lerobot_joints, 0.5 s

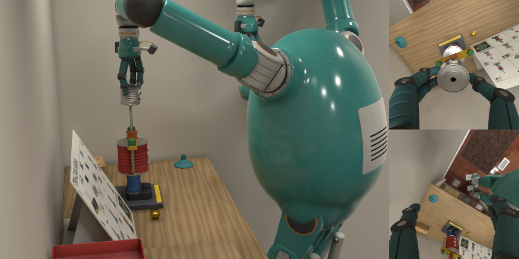R joints -25 145 58 117 -44 77 67, 308 -182 380, 0 -1 -100, -99 17 0, 126, tips 0 -75 146, 12 74 147, -12 74 147. L joints 126 77 -106 105 -63 83 154, 428 262 352, 2 1 -100, -31 95 0, 48, tips 0 33 145, 12 -32 146, -12 -33 146. Torso joints 487. Base. Camera -818 1646 745, 57 -78 -27, -81 -59 -2
{"right_j1.pos": -25.4, "right_j2.pos": 144.9, "right_j3.pos": 58.4, "right_j4.pos": 117.5, "right_j5.pos": -44.5, "right_j6.pos": 77.3, "right_j7.pos": 66.8, "right_grip.pos": 100, "right_thumb_x.pos": 0.0, "right_thumb_y.pos": -74.9, "right_thumb_z.pos": 145.6, "right_index_x.pos": 11.5, "right_index_y.pos": 73.6, "right_index_z.pos": 146.7, "right_middle_x.pos": -11.5, "right_middle_y.pos": 73.6, "right_middle_z.pos": 146.7, "left_j1.pos": 126.4, "left_j2.pos": 77.0, "left_j3.pos": -106.4, "left_j4.pos": 105.0, "left_j5.pos": -62.7, "left_j6.pos": 82.8, "left_j7.pos": 153.9, "left_grip.pos": 38, "left_thumb_x.pos": 0.0, "left_thumb_y.pos": 32.7, "left_thumb_z.pos": 144.8, "left_index_x.pos": 11.5, "left_index_y.pos": -32.5, "left_index_z.pos": 146.2, "left_middle_x.pos": -11.5, "left_middle_y.pos": -33.3, "left_middle_z.pos": 146.2, "t1.pos": 486.7, "forward.pos": 0.0, "left.pos": 0.0, "turn_left.pos": 0.0}

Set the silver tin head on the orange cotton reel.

{"right_j1.pos": -25.5, "right_j2.pos": 144.9, "right_j3.pos": 58.3, "right_j4.pos": 117.4, "right_j5.pos": -44.5, "right_j6.pos": 77.2, "right_j7.pos": 66.8, "right_grip.pos": 100, "right_thumb_x.pos": 0.0, "right_thumb_y.pos": -74.9, "right_thumb_z.pos": 145.6, "right_index_x.pos": 11.5, "right_index_y.pos": 73.6, "right_index_z.pos": 146.8, "right_middle_x.pos": -11.5, "right_middle_y.pos": 73.6, "right_middle_z.pos": 146.8, "left_j1.pos": 120.3, "left_j2.pos": 76.5, "left_j3.pos": -108.2, "left_j4.pos": 109.0, "left_j5.pos": -67.8, "left_j6.pos": 75.2, "left_j7.pos": 156.3, "left_grip.pos": 27, "left_thumb_x.pos": 0.0, "left_thumb_y.pos": 7.0, "left_thumb_z.pos": 136.9, "left_index_x.pos": 11.5, "left_index_y.pos": -12.6, "left_index_z.pos": 141.2, "left_middle_x.pos": -11.5, "left_middle_y.pos": -12.4, "left_middle_z.pos": 141.2, "t1.pos": 486.8, "forward.pos": 0.1, "left.pos": 0.1, "turn_left.pos": 0.0}
